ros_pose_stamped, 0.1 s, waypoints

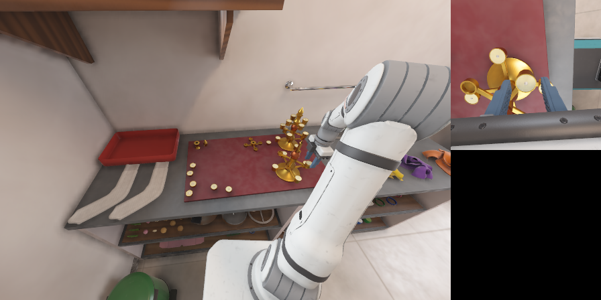R 483 -237 154, 0 0 -100, -100 -8 0, 43. Base. Camera 6 152 691, 71 2 -70, 3 -100 0
pose: {position: {x: 0.4833, y: -0.2368, z: 0.1544}, orientation: {x: -0.734, y: 0.679, z: 0.001, w: 0.001}}
gripper: {position: 0.0434}
base: {forward: 0.0000, left: 0.0000, turn_left: 0.000}

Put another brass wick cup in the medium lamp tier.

pose: {position: {x: 0.4731, y: -0.2204, z: 0.1819}, orientation: {x: -0.735, y: 0.678, z: 0.001, w: 0.001}}
base: {forward: 0.0005, left: 0.0000, turn_left: 0.000}
